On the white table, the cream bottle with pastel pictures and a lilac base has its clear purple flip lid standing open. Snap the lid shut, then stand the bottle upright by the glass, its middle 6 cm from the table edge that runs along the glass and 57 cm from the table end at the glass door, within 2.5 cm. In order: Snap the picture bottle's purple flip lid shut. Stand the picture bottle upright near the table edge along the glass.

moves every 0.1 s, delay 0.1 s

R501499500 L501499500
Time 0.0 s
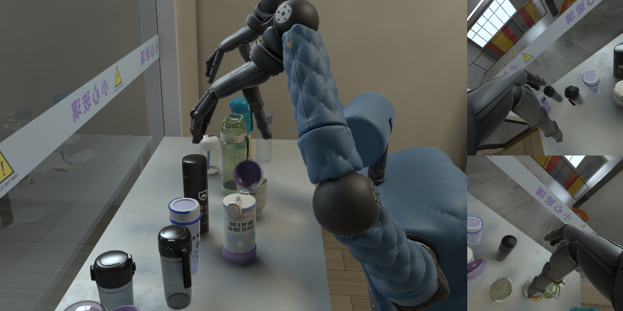C523 R498583569500600500400500508096t517487622i529606624m506607625r482607621e553593609 L499581458500600500600500492096t517513622i529394623m506393625r482393621e541587404

hold
R501500500e499500501 L501500500e498500499
Re500498503 Le499498496
R501499500e501497505 Le500496495
Re502495505 Le500494494
R500501500e502494506 Le500493493
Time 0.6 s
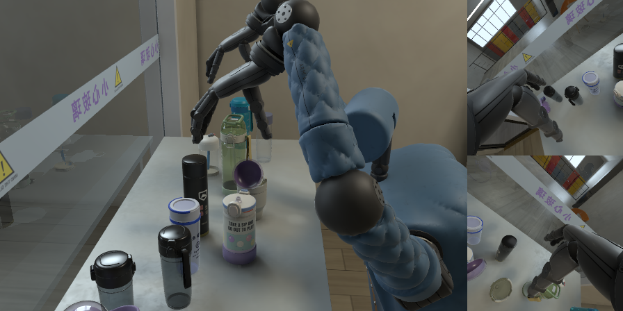C523 R498584569500600500400500508096t517487622i529606624m506607625r482607621e553592610 L499581458500600500600500492096t517513622i529394623m506393625r482393621e542586403

Re503493507 Le501492492
Re504492507 L500500500e502491492
Re505491507 Le503491492
Re505491506 Le503491492
R501499500e505491506 Le503491493
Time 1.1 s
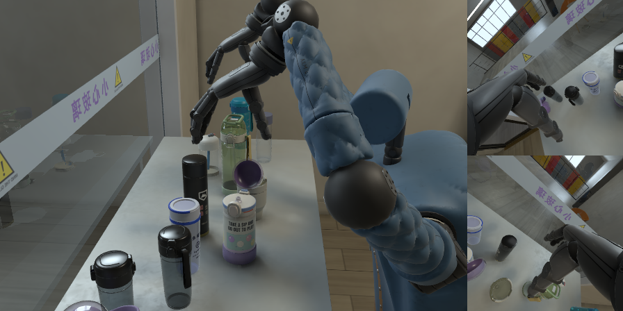C523 R498584569500600500400500508096t517487622i529606624m506607625r482607621e557587614 L499581458500600500600500492096t517513622i529394623m506393625r482393621e544581398

Re505491505 L501499499e503490493
Re505490505 Le503490493
R501498499e505490504 Le503490494
Re504492503 L501499500e503491496
R501499500e502494502 L501498500e502493497
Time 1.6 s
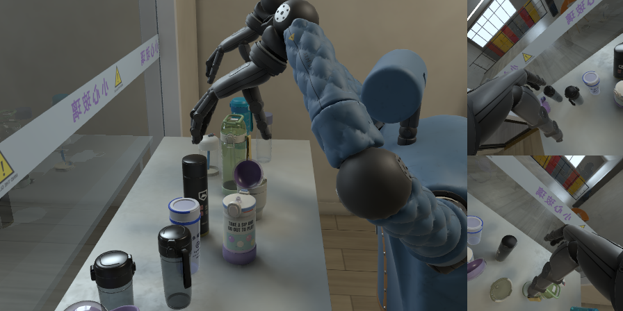C523 R498584568500600500400500508096t517487622i529606623m506607625r482607621e560581618 L499581458500600500600500492096t517513622i529394623m506393625r482393621e546575394

R501498501e502496502 Le501495498
R502497500e501497501 L502498500
hold
hold
hold
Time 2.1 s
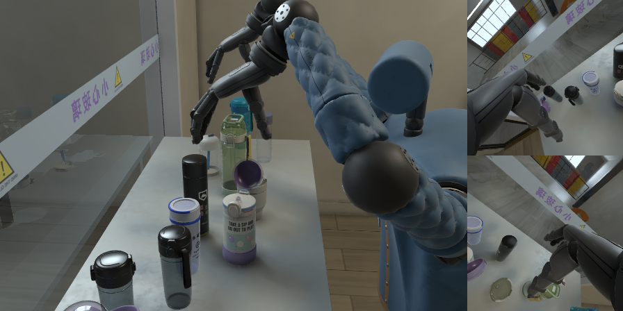C523 R498584569500600500400500508096t517487622i529606624m506607625r482607621e562579619 L499581458500600500600500492096t517513622i529394623m506393625r482393621e548572393

hold
hold
R505502498499498500500 L502505507504499500500
R508507497498496500500 L502515515509499500500
R511512497498494500500 L502525522514499500500
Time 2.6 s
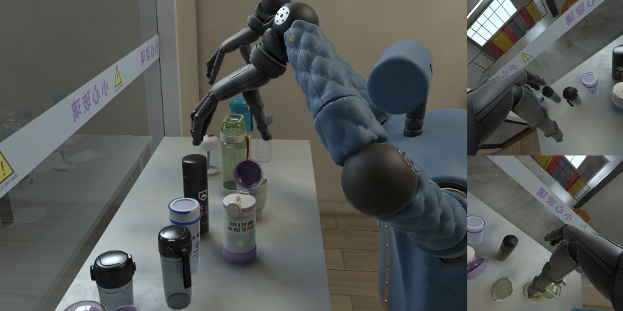C523 R499585568500600499400500506096t517487622i529606623m506607625r482607621e562579619 L499583461500600504600500493096t517513622i529394623m506393625r482393621e547573392

R513515496497492499500 L502530526517498500500
R515517494496490499500 L502534527518497500500
R516519494495490499500 L502536526519498500500
R517519494496490499500 L503537524519498500500
R517519494496490499500 L503538522519498500500e498524488
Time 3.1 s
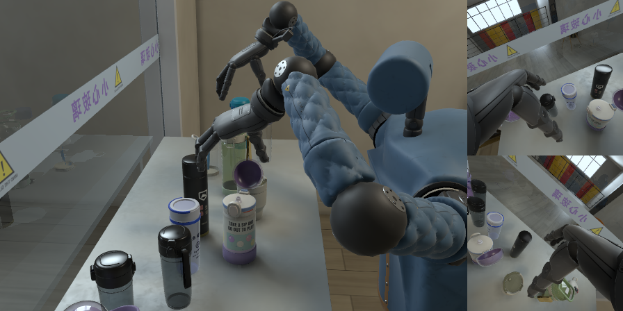C523 R506594566502600492401502490096t517487622i529606623m506607625r482607621e565587626 L499601476499594535600502497096t517513622i529394623m506393625r482393621e544584387

R516519494495490499500 L503539520519498500500e499525488
R516520494495489499500 L503540519519497500500e496529490
R516519494496489499500 L504541517519497500500
R516519494496490499500 L504543515519498500500
R517519494496490499500 L504544512519498499500
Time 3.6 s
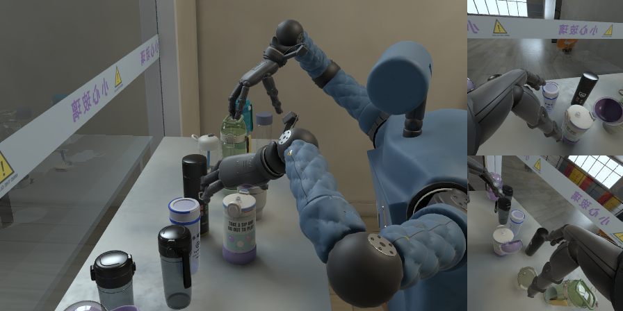C523 R515606562506599486405502470096t517487622i529606623m506607625r482607621e571596633 L500623487496576565600503502096t517513622i529394623m506393625r482393621e543599381

R516520494496490499500e513514510 L504545511519498499500
R515519494496490499500e513512509 L504545509519497500500
R515517495496491499500 L505546508519497501500
R513515495496492499500 L505545506518498500500
R510511496497493499500 L505541504516498500500e511547500
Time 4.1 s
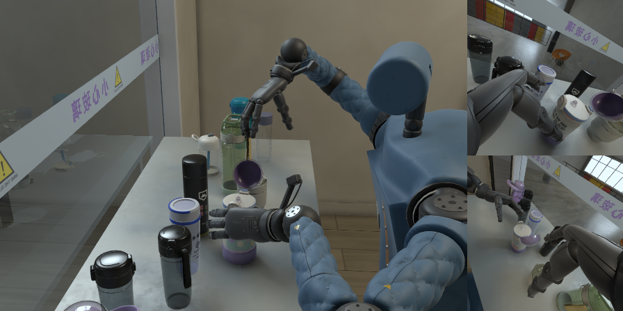C523 R523617559511597480411500453096t517487622i529606623m506607625r482607621e578604638 L502648494493548587600501507096t517513622i529394623m506393625r482393621e543624377

R507507497498496499500 L504530502511498500500
R505504498499498500500 L503519502507499500500
R503502499 L501508501
R502500500500499500500
hold
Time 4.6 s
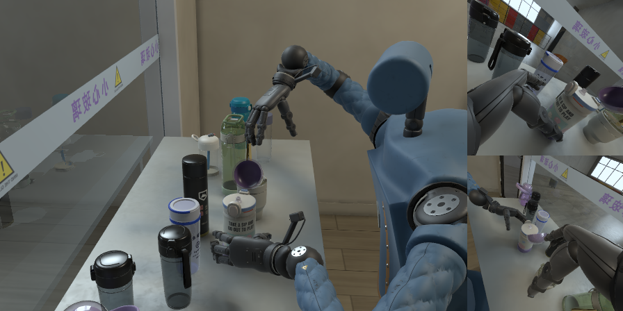C523 R525620558513597478415500448096t517487622i529606623m506607625r482607621e581606640 L503659495492534594600500509096t517513622i529394623m506393625r482393621e547640377

R501498500 L501499499
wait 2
R501498499 L501498500
R502497499 L501497499
L501497499501500501500
hold
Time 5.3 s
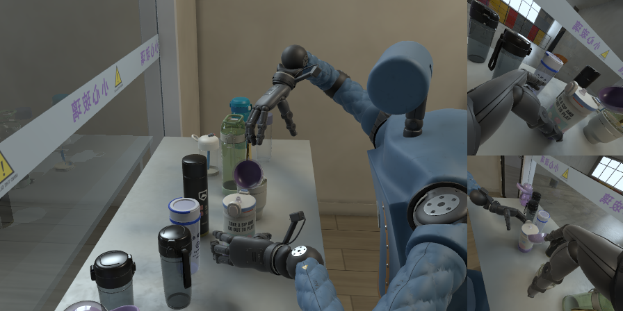C523 R526620558513597478415500448096t517487622i529606623m506607625r482607621e581606640 L503659495492535593600500509096t517513622i529394623m506393625r482393621e547640377

L501499500500500500500
hold
R501503500 L500500506
R501511500 L500502516
R501519500 L499504525
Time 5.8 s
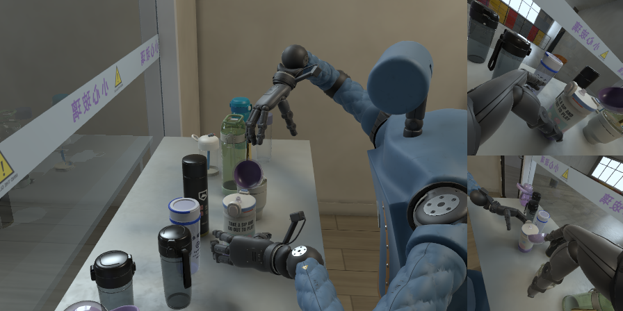C523 R526620558513597478415500448096t517487622i529606623m506607625r482607621e581607640 L503659496491534594600500509096t517513622i529394623m506393625r482393621e547641378

R501523500 L498505529e479513528
R500525499 L499506529e480512529
R500525498 L499506528e483513528
R501520498 L499506524e487512525
R501514499 L500504518e492511519
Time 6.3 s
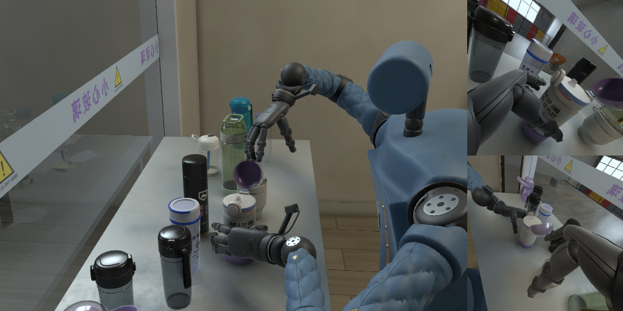C523 R525633558513597478415500448096t517487622i529606623m506607625r482607621e584611641 L502663511492534594600500509096t517513622i529394623m506393625r482393621e537648392

R501507499 L501503511e497510512
R501502499
L500498500
hold
hold
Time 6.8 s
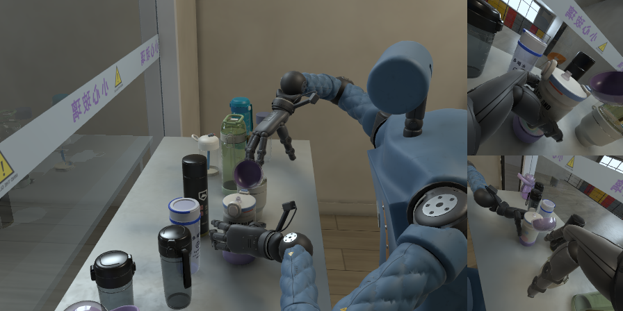C523 R525638558513597478415500448096t517487622i529606623m506607625r482607621e585612641 L501664516492534594600500509096t517513622i529394623m506393625r482393621e535652397

L501499500t500495501i499505501m500506500r501506500
Lt500489502i499511501m500511500r501511500
Lt500490501i499511501m500512500r501512500
Lt500488500i499512500m500512500r501512500
Li499512500m500512500r501512500
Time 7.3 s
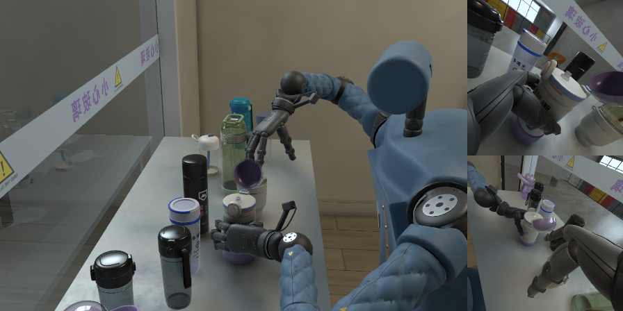C523 R525637558513597478415500448096t517487622i529606623m506607625r482607621e585612641 L501664517491534594600500509081t517503624i528406625m506405625r483405621e534652397

Lt500497501i500501500m500499500r500504500
Lt501481501i500506501m500502500r500502500
Lt502462498i499515500m500506499r500503500
Lt502455494i498522499m500511499r500506500
Lt502458494i498523499m500512499
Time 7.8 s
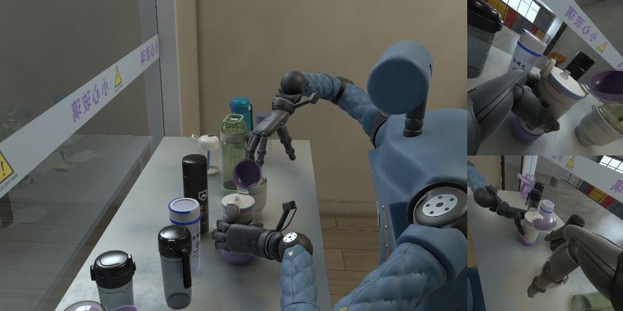C523 R525637558513597478415500448096t517487622i529606623m506607625r482607621e585612641 L501664517492534594600500509072t517497624i528410625m506408625r483409621e534652397

R500495496 Lt503456492i498525498m500515498
R497488489
R495481483
R494477480
R494478478
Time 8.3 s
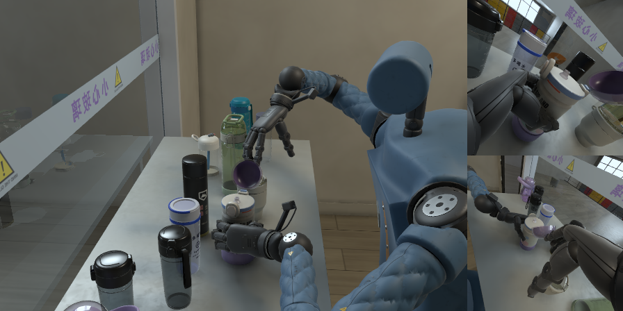C523 R524632553513597478415500448096t517487622i529606624m506607625r482607621e579610640 L501664517491534594600500509071t517496624i528410625m506408624r483409621e534652397

R493481475
R491485472
R491490471e472486482
R491496470
R491501470
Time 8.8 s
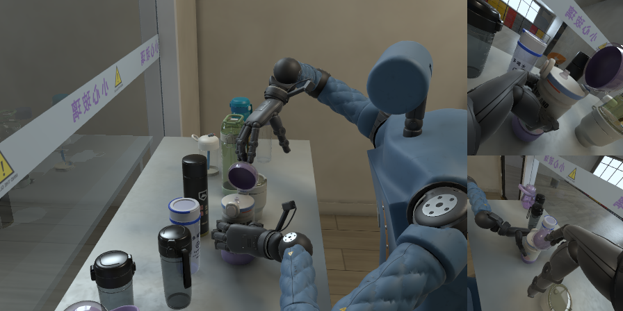C523 R519624539513597478415500448096t517487622i529606624m506607625r482607621e564603631 L501664517491534594600500509071t516496624i528410625m506408624r483409621e534652397

R491507471
R492511473
R493513478
R495512484
R498510491
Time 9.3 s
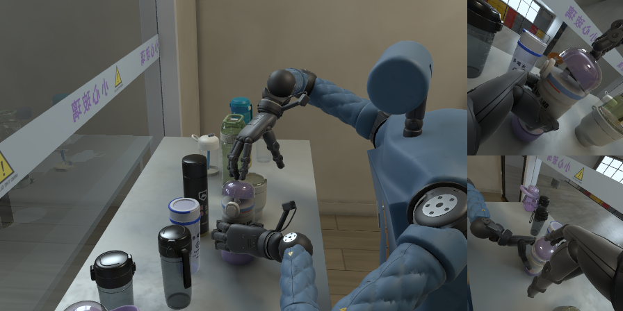C523 R514630525513597478415500448096t517487622i529606623m506607625r482607621e552602622 L501664517492534594600500509071t516496624i528410625m506408624r483409621e534652397

R500509496
R501509498
R502512499
R502510500
hold
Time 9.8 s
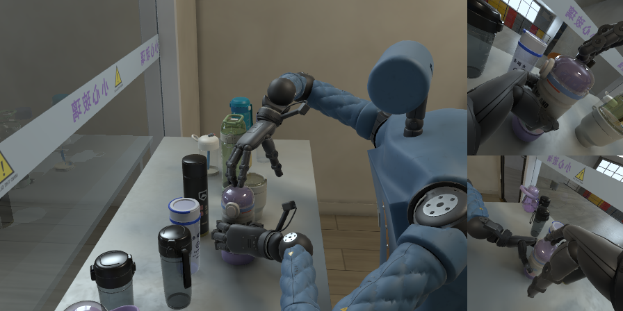C523 R514633523511597477415497448096t517487622i529606623m506608624r482607621e550603620 L501664516491534594600500509071t516496624i528410625m506408624r483409621e535652397

Lt504457493m500515499
Rm500499502
hold
R501503500
R501493500m500498502
R499487499501502496500e497489494
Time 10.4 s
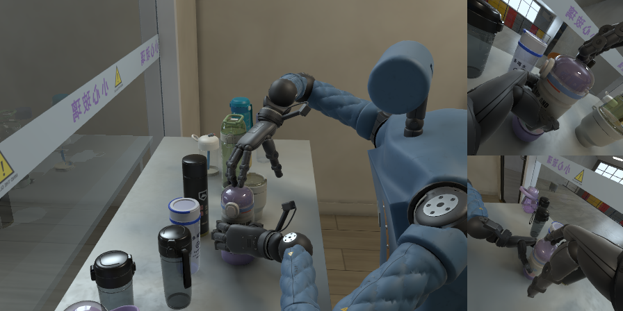C523 R513633523510597477415496448096t517487622i529606623m506608624r482607621e551604621 L501664516491534594600500509071t517496624i528410625m506408625r483409621e535652397

R498485498498507497500
R496489498496512498500m500500499
R494495498495515499500m500501499
R493499497495516500500
R493500497495517500500
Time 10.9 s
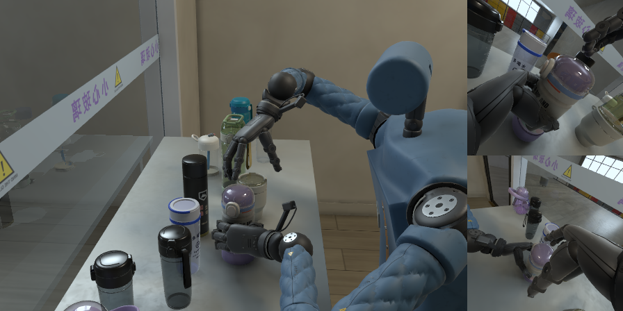C523 R511629522510595471407498462096t517487622i529606623m506606625r482607621e550600619 L501664517492534594600500509071t517496624i528410625m506408625r483409621e534652397

R494499497495517499500
R494499497494517499500
R493500496494517500500
R493500496495518500500
R494500496495518500500
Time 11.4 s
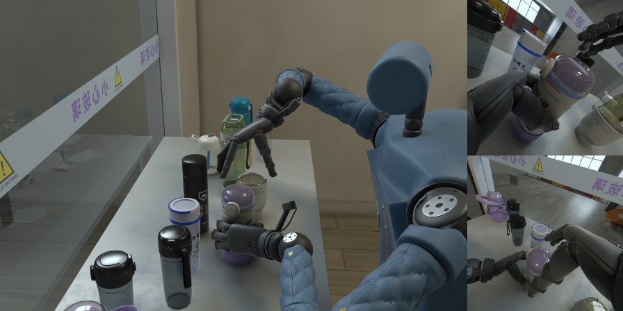C523 R506629520500591459400497494096t517487622i529606623m506607624r482607621e548599617 L501664517492534594600500509071t517496624i528410625m506408625r483409621e534652397

R495501496494517500500e493496490
R495503497494516499500
R495505497495514499500
R496513498497509500500
R498521499499504500500
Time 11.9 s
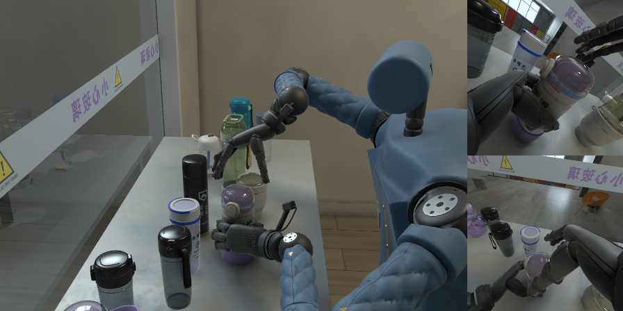C523 R502631517488587452403500525096t517487622i529606623m506607624r482607621e544598611 L501664517491534594600500509071t517496624i528410625m506408625r483409621e535652397

R500525500
R501524499
R502520499e498509501
R502516500e499507501
R501509500
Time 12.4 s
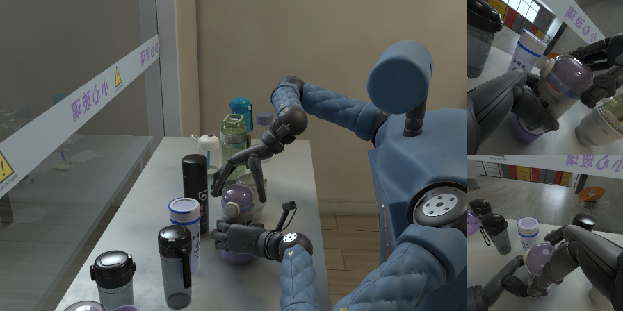C523 R502643517486587452404500528096t517487622i529606623m506607624r482607621e542604611 L501664517492534594600500509071t517496624i528410625m506408625r483409621e535652397

R501504500
hold
hold
hold
Rt500505501i499495501m500494500r500495500 Lt502478499i499513500m500508500r500504500
Rt500510502i499489501m500489500r501489500 Lt499500500i500501500m500501500r500501500
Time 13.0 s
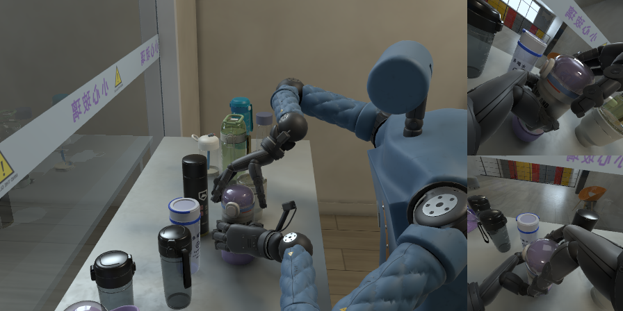C523 R502646517486587452404500528096t517487622i529606624m506607624r482607621e542606611 L501664517491534594600500509071t517496624i528410625m506408625r483409621e535652397

Rt500511501i499489501m500488500r501488500 Lt500501500i500499500m500499500r500499500
Rt500513500i499488500m500488500r501489500 Lt500501500i500498500m500498500r500498500
Rt500511500i499488500m500488500r501488500 Li500498500m500497500r500497500
Rt500508500i500501500m500488500r501488500 Lt500501500i500497500m500497500r500497500
Rt501517501i500494501m500497500r500497500 Lt500508500i501492500m500492500r499492500
